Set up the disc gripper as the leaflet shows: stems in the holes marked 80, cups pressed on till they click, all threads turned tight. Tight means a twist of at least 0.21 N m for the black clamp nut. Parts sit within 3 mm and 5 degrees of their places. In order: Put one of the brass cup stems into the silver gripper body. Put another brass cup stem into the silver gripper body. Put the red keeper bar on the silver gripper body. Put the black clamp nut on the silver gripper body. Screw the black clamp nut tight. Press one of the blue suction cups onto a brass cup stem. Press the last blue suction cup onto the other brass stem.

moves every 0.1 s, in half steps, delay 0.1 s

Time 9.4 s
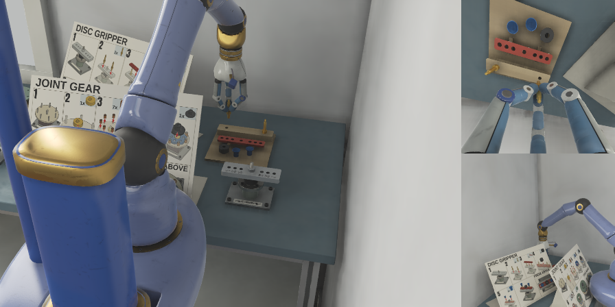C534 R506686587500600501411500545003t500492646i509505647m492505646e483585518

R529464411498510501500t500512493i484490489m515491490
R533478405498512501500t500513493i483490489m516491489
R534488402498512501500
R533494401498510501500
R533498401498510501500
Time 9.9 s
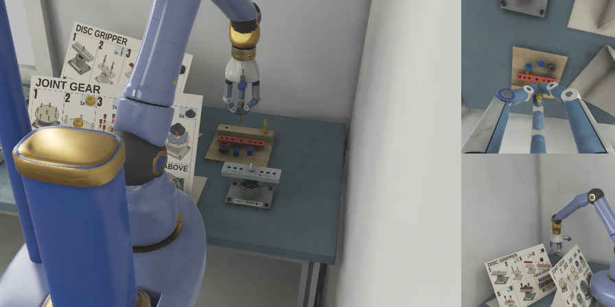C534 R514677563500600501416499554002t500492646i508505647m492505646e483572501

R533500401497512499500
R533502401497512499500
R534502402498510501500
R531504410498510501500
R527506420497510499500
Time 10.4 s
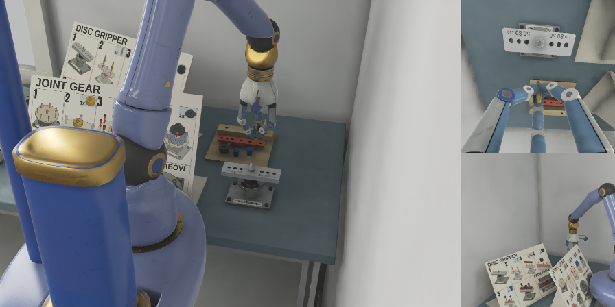C534 R523677535500600501422499563002t500492646i508505647m492505646e481565486

R521508434497508499500t500511495i486491491m513492492
R518510449500506500500t500512494i484490490m515491491
R511512469t500511494i486491491m513492492
R504512486t500509495i488493493m511493493
R503508496497500499500
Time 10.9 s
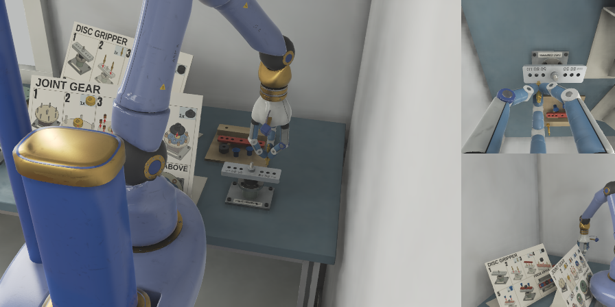C534 R528680519500600501426499568002t500492647i508505647m492505646e481564480

hold
hold
hold
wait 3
R499502498
R500506496
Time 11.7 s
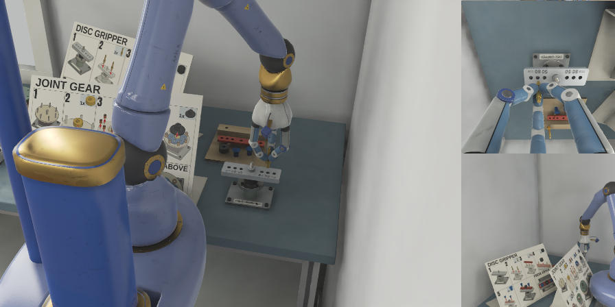C534 R529681518500600500426500568003t500492647i508505647m491505646e482564481

R502508495
R502510495
R503510496
R501510497
R499510498
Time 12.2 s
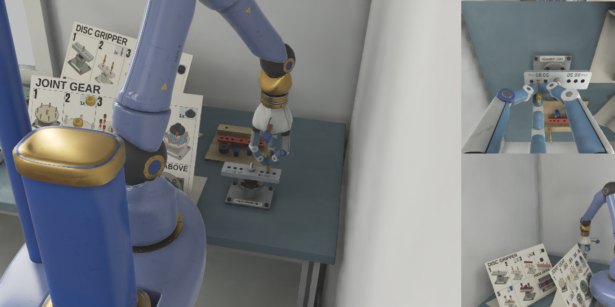C534 R529683517500600500426500568003t500492647i508505647m491505646e483564481

R500510500
R500510500
R500510500
R500510500
R500510500
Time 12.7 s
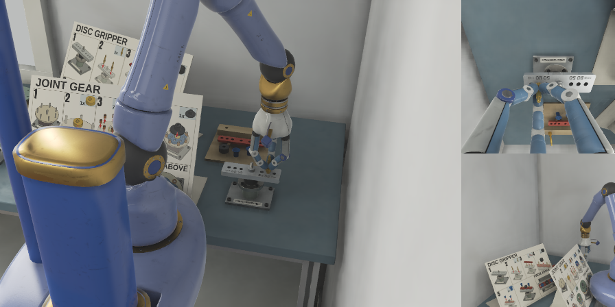C534 R529686517500600500426500568003t500492647i508505647m491505646e485565483

R500508500
hold
Rt500510495i487492493m512493493
Rt500511494i486491491m514492491
Rt500512493i484490490m516491490
Rt500506497i492495496m508495496
R500500500500502500500t500499500i500501500m500500501
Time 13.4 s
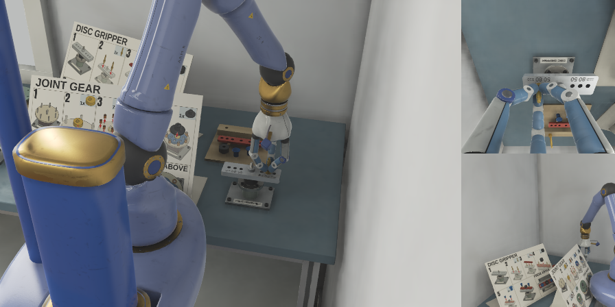C534 R529688517500600500426500568002t500492646i508505647m491505646e486566484

Ri501501500m499500500
R500502500500500500500t500498500i501501500m499501500
R500502500500498500500t500498500i502501500m498501499
Rt500497500i502501500
Rt500492500i507503500m493504500
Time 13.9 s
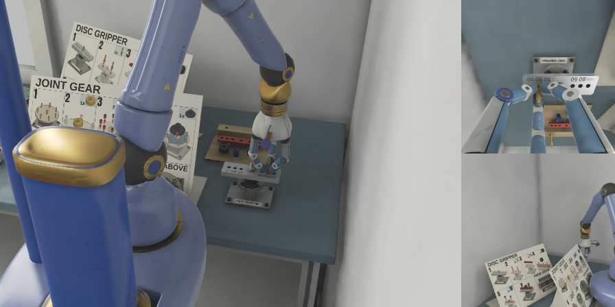C534 R529688517500600500426500568007t500489647i510507647m489506647e486566484

Rm494503500
Ri504502499m496502500
Rt500498500m499501500
R500488500
R500470500
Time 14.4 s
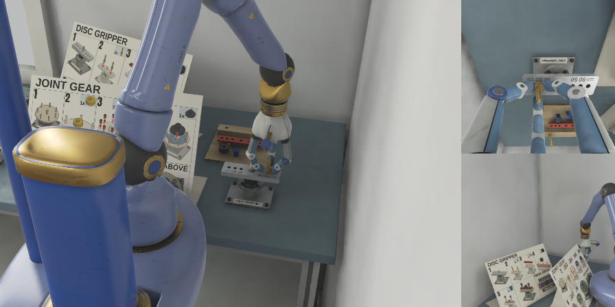C534 R529688517500600500426500567021t500482647i516509646m484509647e486566484

R499458503
R499452510
R495458532
R489472563
R485486585
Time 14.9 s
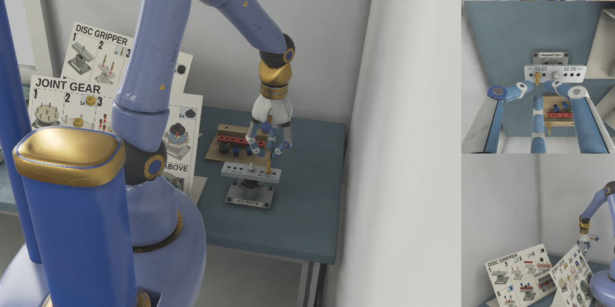C534 R528678520500600500426500568021t500481647i516509646m484509647e481563480

R483494600
R486498605
R490500608
R499502607e513534566
R507502605
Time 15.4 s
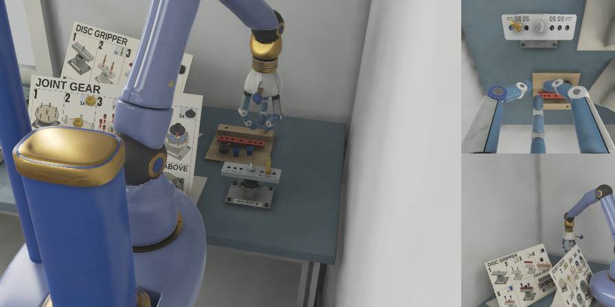C534 R525675547500600499426501568021t500481647i516509646m484509647e484569493

R514502606
R520504605
R525518598
R522536583
R517548561
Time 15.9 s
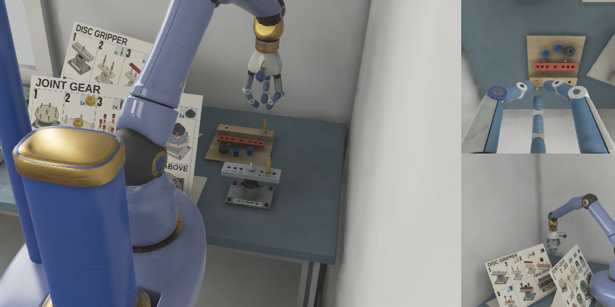C534 R529677576500600499426501568021t500481647i516509646m484509647e490583513

R510554535
R506546515
R503530505
R502516499
hold
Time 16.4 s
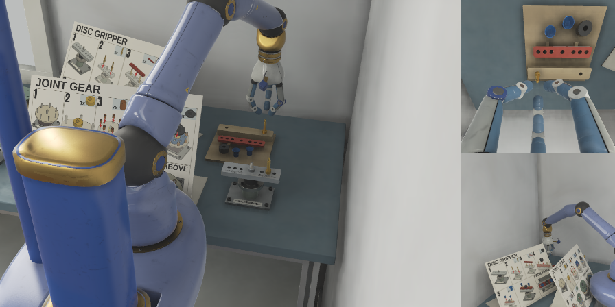C534 R531689585500600499426500568021t500481647i516509646m484509647e494594521

hold
R500500500
hold
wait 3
R502512499
R503526496
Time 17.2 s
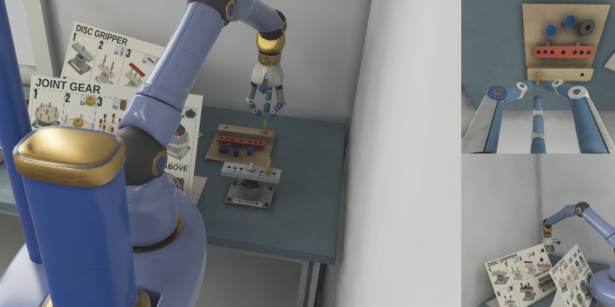C534 R531690585500600500426500568021t500481647i516509646m484509647e494594521

R503534496
R502536499
R500534500
R498526501
R499518498
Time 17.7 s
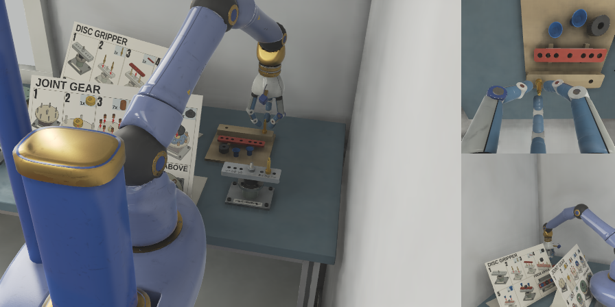C534 R532698585500600500426500568021t500481647i516509646m484509647e496598523

R499510498
R500504500
hold
R500500500
hold
Rt500503500i498499500m502499500
Rt500505500i496498500m504497500
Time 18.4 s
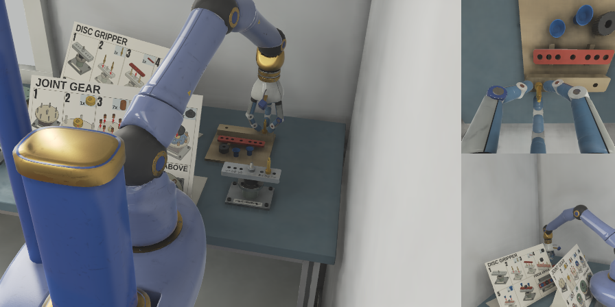C534 R532701585500600500426500568021t500481647i516509646m484509647e496599524

Rt500505500m504497500
Rt500505500i496498500m505497500
Rt500505500i496498500m505498500
Rt500505500i496498500m505498500
Rt500505500i496497500m505497500
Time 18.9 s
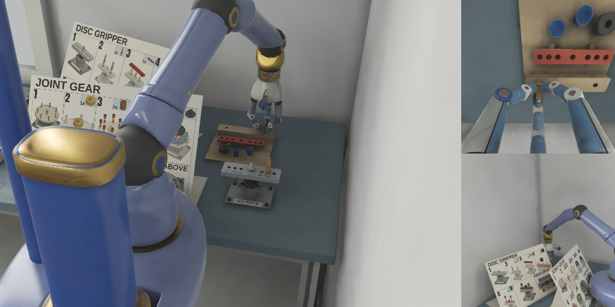C534 R532701585500600500426500568007t500489647i511507646m490506647e496599524

Rt500501499i499499499m502499499
Rt500505497i493496496m507496495
Rt500510494i487493492m513492491
Rt500513493i484491490m516491489
hold
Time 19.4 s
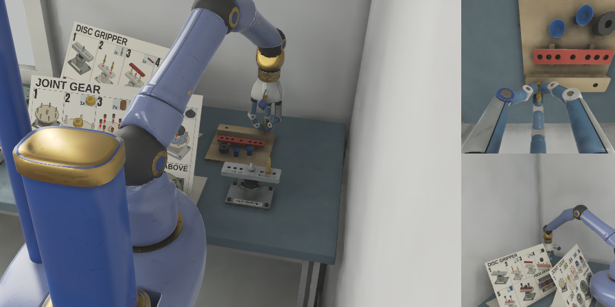C534 R532701585500600500426500568003t500491646i509506646m492504646e496599524

hold
R500486500
R500474500
R499462498
R499452494
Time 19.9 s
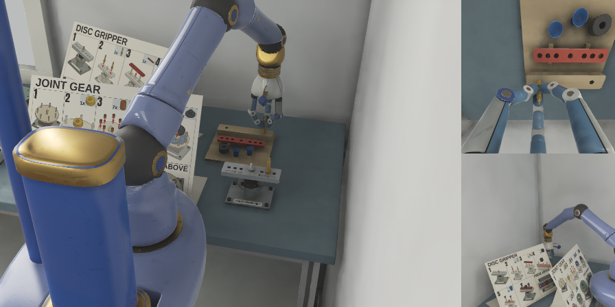C534 R532698585500600500426500568002t500492646i509506646m492504646e495598523

R493436479
R485426460
R477434435
R471450418
R468468408
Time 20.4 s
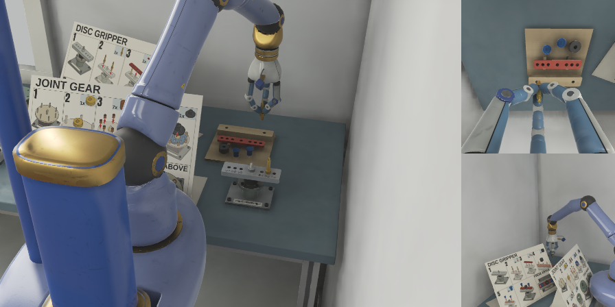C534 R528681574501600501426500568002t500492646i509506646m492504646e491584513

R467480402
R466490400
R466496400i484491490m515493491
R465498398
R465500401
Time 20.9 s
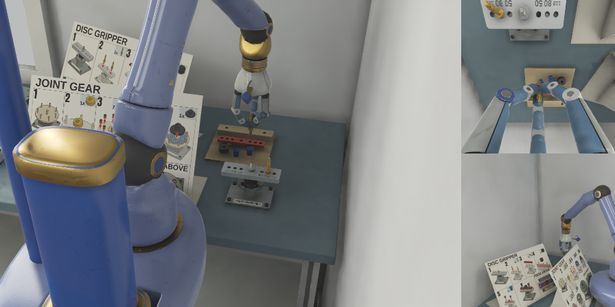C534 R519677547501600501426500568002t500492646i509506646m492504646e482569494

R468504406
R471508416
R476510431
R482510446
R489512467
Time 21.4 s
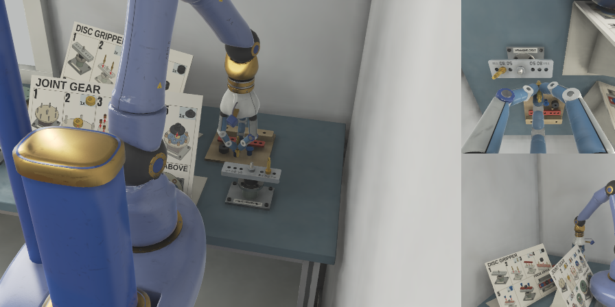C534 R510679525500600501426500568002t500492646i509506646m493504646e474562478

R496512484
R499508494
hold
hold
hold
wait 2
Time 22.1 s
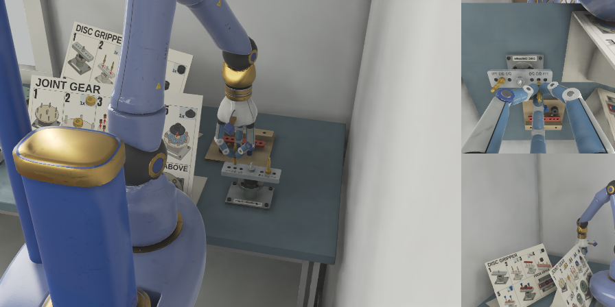C534 R509681521500600500426500568002t500492646i509506646m492504646e473561477

Ri484490489m515494491
hold
hold
R500502500
R501506502
R501510502
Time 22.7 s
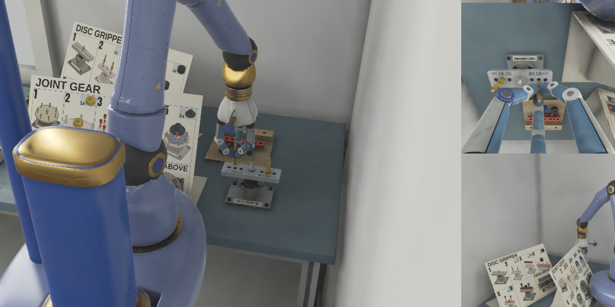C534 R509681522500600500426500568002t500492646i509505646m493505646e473561477

R500510500
R499510498
R500508500
R501508502
R500510500
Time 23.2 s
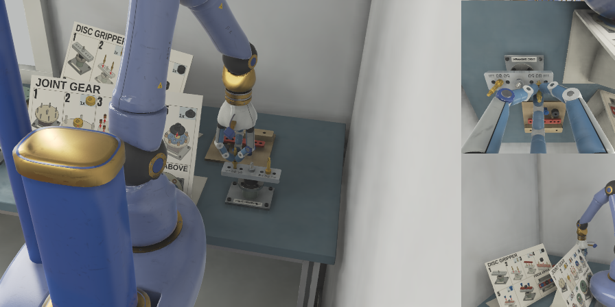C534 R509684522500600500426500567002t500492646i509505646m493505646e475562479

R499510498
R502510499
R500510500
R500508500
R500506500
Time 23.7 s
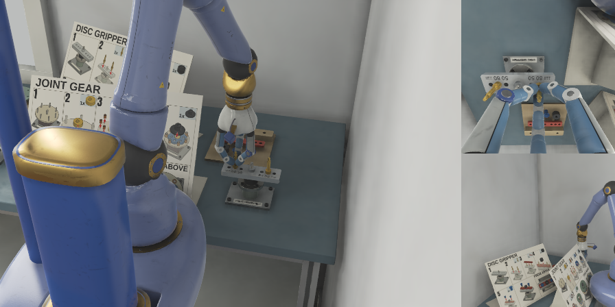C534 R510687522500600500426500567002t500492646i509505646m493505646e476563481

hold
hold
hold
R500500500500502500500t500506497i491495495m507497496
Rt500501500i499500500m501500500
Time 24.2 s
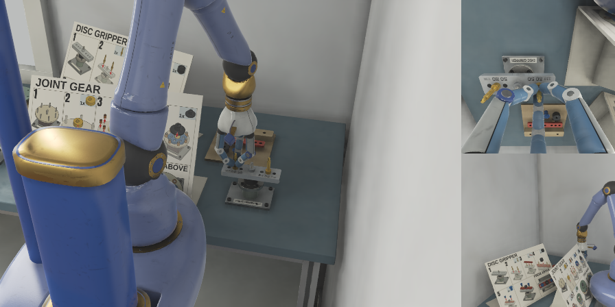C534 R510688522500600500426500567002t500492646i509505646m493505646e477563482

Rt500499500i501500500m499500500
R500500500500498500500t500498500i501500500m499501500
Rt500498499i502501499m499501499
Rt500497499i502501499m498501499
Rt500492500i507504500m493504500
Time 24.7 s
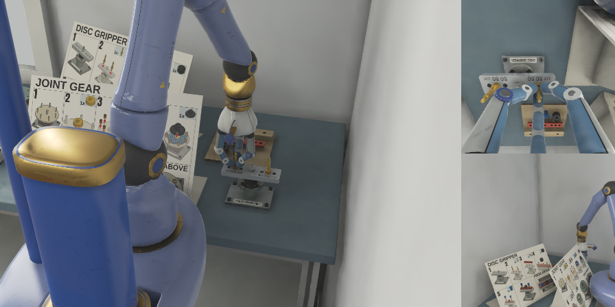C534 R510688522500600500426500567007t500490646i511506646m490506646e477563482

Ri506503501
Ri503502501
R500496500t500497500i502501500m497502500
R499480498t500492500i506503500m493504500
R500464500t500489500i509505500m490505500
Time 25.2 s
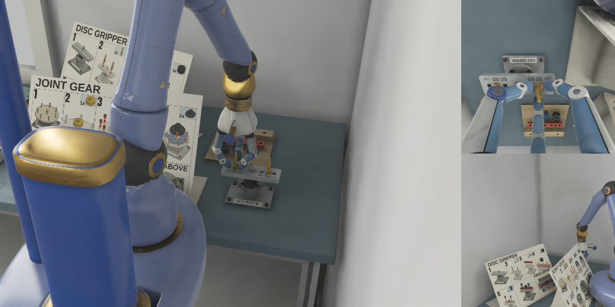C534 R510688522500600500426500568022t500481646i517510647m484510646e477563481

R503454505500504500500
R508454514500508500500
R522464536500518500500
R535478561500530500500
R544492581501538502500
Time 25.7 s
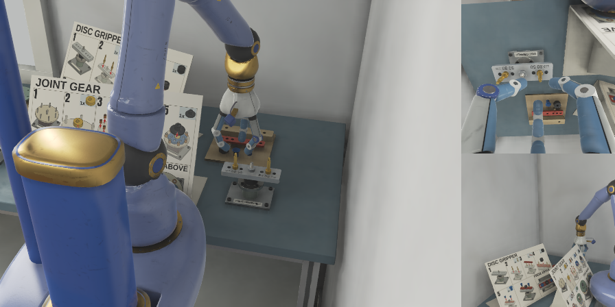C534 R512677525500600500432500573043t500471646i526514647m474515646e473561477

R544498590501542502500
R533500596500542500500
R520500600500542500500
R501500602502544499500e504534571
R486504601502544499500
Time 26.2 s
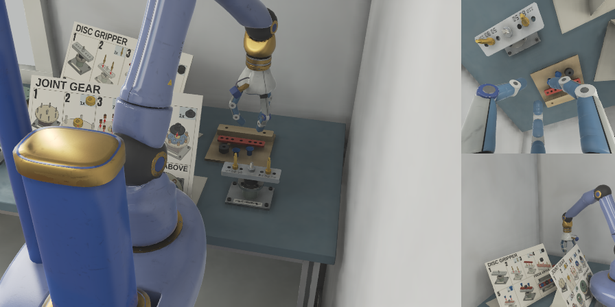C534 R521675550499600499464500593043t500471646i526515647m474515646e482569495

R476518595502542499500
R474534587502542499500
R478554564502540499500
R483570541502536499500
R492566523502530499500
